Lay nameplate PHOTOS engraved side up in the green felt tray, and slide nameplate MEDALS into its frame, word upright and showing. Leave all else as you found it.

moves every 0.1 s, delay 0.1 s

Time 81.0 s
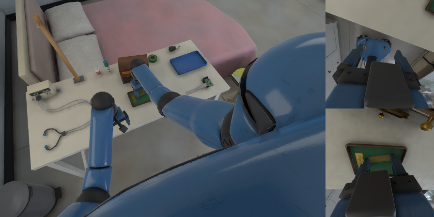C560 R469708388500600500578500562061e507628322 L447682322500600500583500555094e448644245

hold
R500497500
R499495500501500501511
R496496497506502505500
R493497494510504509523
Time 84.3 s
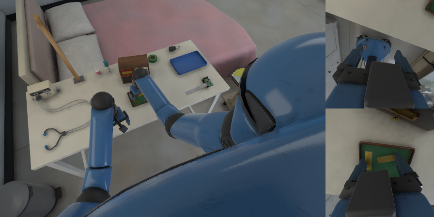C560 R464707386483596520576500565084e515640307 L447682322500600500583500555094e448644245

hold
R502507497
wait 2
R503508498499500500495
R503508498499500500489
R504508499
R505508500499500499484
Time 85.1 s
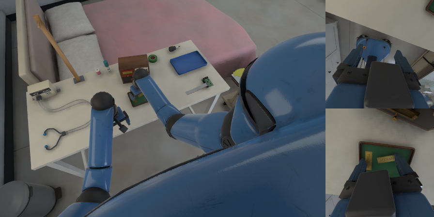C560 R464707387482596520576500565078e515640307 L447682322500600500583500555094e448644245

R505508500
R505508501499500499494
R505508501
R505508501499500500495
R505508502
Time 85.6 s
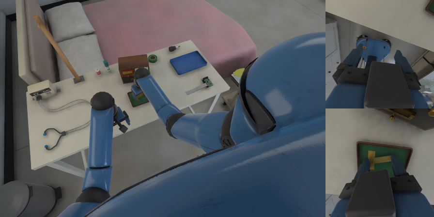C560 R465707387482596520576501565058e515640307 L447682322500600500583500555094e448644245

hold
R504508501
hold
hold
hold
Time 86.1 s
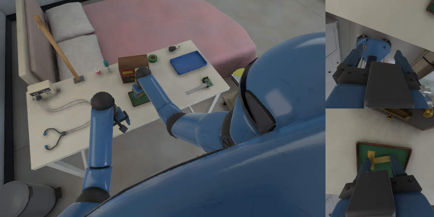C560 R466707388482596520576501565057e516640308 L447682322500600500583500555094e448644245

R503508500499500499494
R504508501
hold
R503508501
R503508501500500500500
R502508500
